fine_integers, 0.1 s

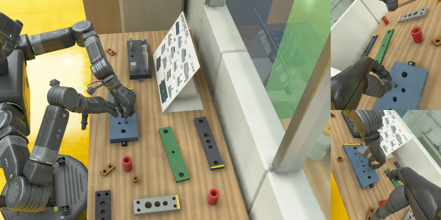R 369 -270 223, 0 1 -100, 91 42 0, 96, tips 15 -12 123, 21 106 124, 4 106 125, -13 107 122, -28 104 102. L 483 -152 88, 0 0 -100, -71 71 0, 3, tips 15 -35 125, 24 -53 125, 6 -54 126, -11 -43 56, -22 -42 51. Base. Camera 384 -1108 1163, 19 65 -74, 97 -26 1
36886,-26974,22292,-16858,-26485,-95,9600,1496,-1206,12306,2110,10567,12423,396,10633,12532,-1253,10669,12163,-2814,10436,10223,48276,-15176,8833,11992,-29030,-45,337,1549,-3496,12458,2353,-5284,12517,586,-5381,12612,-1052,-4254,5621,-2192,-4200,5117,0,0,0

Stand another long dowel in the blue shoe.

36908,-26954,22279,-16858,-26483,-83,9600,1492,-1200,12307,2112,10562,12425,393,10631,12533,-1256,10666,12164,-2815,10434,10224,48333,-15122,8830,12013,-29063,-30,0,1459,-4342,12227,2283,-5025,12418,553,-4709,12306,-1073,-4280,5588,-2134,-4148,5162,1,-1,0
